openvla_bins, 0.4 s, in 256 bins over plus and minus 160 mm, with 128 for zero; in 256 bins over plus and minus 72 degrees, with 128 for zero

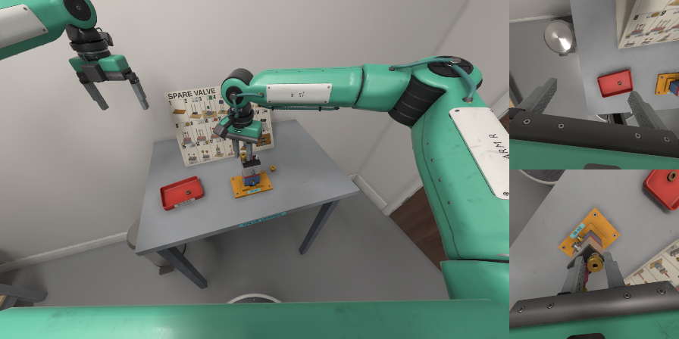R -37 -47 550, -1 69 72, -95 -22 21, 29. L -384 -191 499, 0 69 72, 100 -1 1, 110. Camera 530, 0 -69 -72

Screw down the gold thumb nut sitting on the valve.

126 127 129 128 174 176 38 128 128 128 128 128 128 255
